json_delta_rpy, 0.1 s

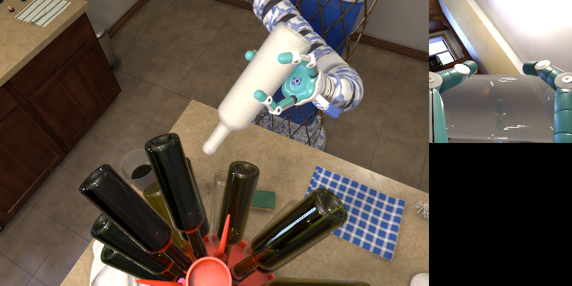R 860 67 692, 57 -55 61, -78 -15 61, 72, tips 0 -43 146, 36 21 147, -41 24 151. Camera 1244 186 1102, -44 -27 -86, -47 88 -4

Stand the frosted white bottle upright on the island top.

{"arm": {"position": {"x": -6.4, "y": -4.6, "z": -13.4}, "rotation": {"roll": -2.8, "pitch": 1.0, "yaw": -2.7}, "grip": 0.40}}
